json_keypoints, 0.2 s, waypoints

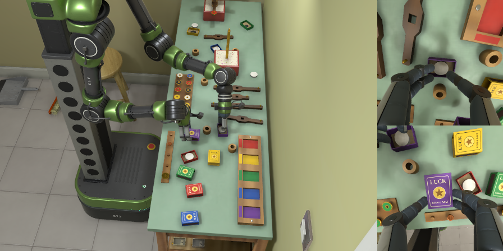R 397 -198 837, 18 0 -98, -1 -100 0, 43, tips 0 -31 145, 12 30 146, -12 30 146. L 545 -115 807, 0 0 -100, 10 -100 0, 23, tips 0 21 145, 12 -19 146, -12 -19 147. Base. Camera 499 -1320 2259, -6 63 -77, 100 9 0
{"right": {"points": [375.8, -198.1, 954.7, 397.3, -166.5, 836.6, 396.5, -229.8, 836.5], "thumb": [0.0, -30.5, 145.1], "index": [11.5, 29.9, 146.4], "middle": [-11.5, 29.8, 146.4]}, "left": {"points": [544.5, -115.9, 927.5, 547.2, -136.6, 807.4, 543.0, -94.3, 807.5], "thumb": [0.0, 20.6, 145.1], "index": [11.5, -18.8, 146.4], "middle": [-11.5, -19.3, 146.9]}, "base": [0.0, 0.0, 0.000]}

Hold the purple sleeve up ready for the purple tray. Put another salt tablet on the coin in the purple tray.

{"right": {"points": [375.9, -198.1, 954.6, 397.3, -173.9, 836.5, 396.7, -222.4, 836.4], "thumb": [0.0, -21.4, 142.7], "index": [11.5, 21.3, 144.6], "middle": [-11.5, 22.4, 145.4]}, "left": {"points": [544.8, -115.9, 927.4, 547.3, -136.7, 807.4, 543.2, -94.2, 807.5], "thumb": [0.0, 19.8, 145.1], "index": [11.5, -18.7, 146.5], "middle": [-11.5, -19.5, 146.8]}}
